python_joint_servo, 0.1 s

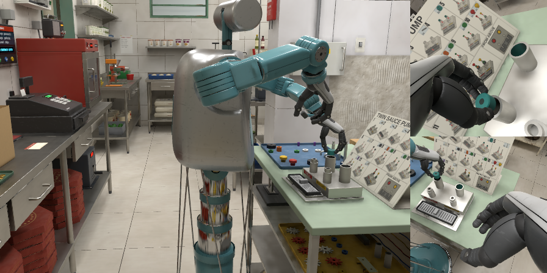R joints 96 107 -73 134 -63 77 -145, 258 -323 334, -35 43 -83, 94 13 -33, 40, tips 15 19 125, 21 74 125, 4 74 125. L joints 77 22 -92 107 38 -72 70, 459 -3 140, 0 0 -100, -92 39 0, 23, tips 14 -27 124, 24 -65 125, 7 -66 125. Torso joints 402. Base. Camera -53 -1414 529, 1 97 -23, 100 -1 0
right.servo_j([1.683, 1.870, -1.276, 2.340, -1.095, 1.349, -2.535])
right.gripper.move(0.040)
right.move_thumb(0.015, 0.019, 0.125)
right.move_index(0.021, 0.074, 0.125)
right.move_middle(0.004, 0.074, 0.125)
left.servo_j([1.348, 0.380, -1.609, 1.867, 0.670, -1.250, 1.221])
left.gripper.move(0.023)
left.move_thumb(0.014, -0.027, 0.124)
left.move_index(0.024, -0.065, 0.125)
left.move_middle(0.007, -0.066, 0.125)
torso.move(0.402)
base.move(0.000, 0.000, 0.000)

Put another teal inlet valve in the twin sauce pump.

right.move_middle(0.004, 0.074, 0.124)
left.servo_j([1.347, 0.379, -1.612, 1.870, 0.662, -1.255, 1.225])
left.gripper.move(0.009)
left.move_thumb(0.015, -0.038, 0.121)
left.move_index(0.023, -0.059, 0.124)
left.move_middle(0.007, -0.062, 0.124)
